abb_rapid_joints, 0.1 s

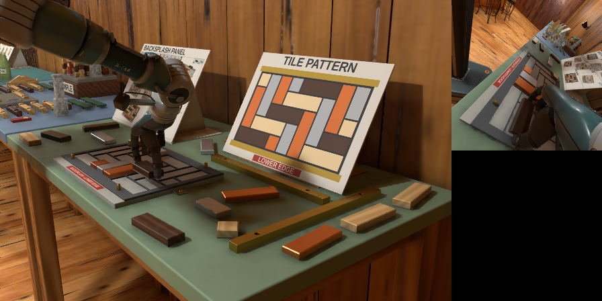R joints 79 119 -105 104 130 -64 -99, 215 -476 902, 0 -1 -100, 42 91 -1, 49, tips 16 2 124, 15 87 122, 6 45 63, -10 43 56, -22 42 51. Torso joints 716. Base. Camera -559 -1092 1232, 84 46 -29, 47 -88 -2
MoveAbsJ [78.9,119.1,-105.5,103.5,130.0,-64.2,-99.4], vmax, fine, tool0;
g_MoveTo 49.2;
Set_thumb [16.0,1.7,124.4];
Set_index [15.5,86.9,122.2];
Set_middle [6.4,44.9,63.0];
Set_ring [-10.0,43.3,55.7];
Set_little [-21.8,41.9,50.9];
Set_torso [715.7];
Set_base [0.0,0.0,0.0];

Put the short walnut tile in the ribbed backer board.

MoveAbsJ [78.7,119.0,-105.4,103.8,129.5,-63.8,-99.3], vmax, fine, tool0;
g_MoveTo 34.2;
Set_thumb [17.1,21.8,124.4];
Set_index [17.2,68.6,119.6];
Set_middle [6.4,44.5,63.0];
Set_ring [-10.2,43.6,55.4];
Set_little [-21.3,41.5,51.3];
